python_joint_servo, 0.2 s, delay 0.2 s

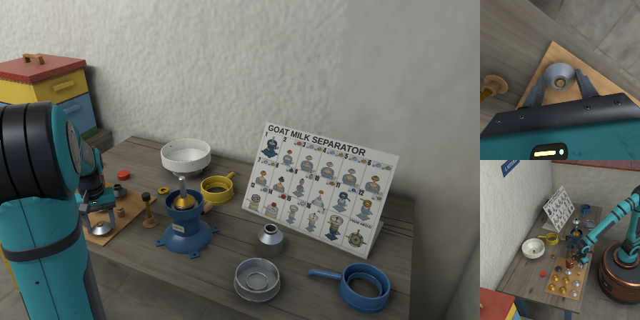R joints -44 4 121 0 55 -1, 466 388 22, 0 0 -100, -71 71 0, 57. Camera -103 -331 724, 79 35 -50, 41 -91 0
arm.servo_j([-0.763, 0.062, 2.115, -0.001, 0.964, -0.022])
arm.gripper.move(0.057)

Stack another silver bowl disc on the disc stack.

arm.servo_j([-0.763, 0.040, 2.089, -0.001, 1.011, -0.022])
arm.gripper.move(0.047)
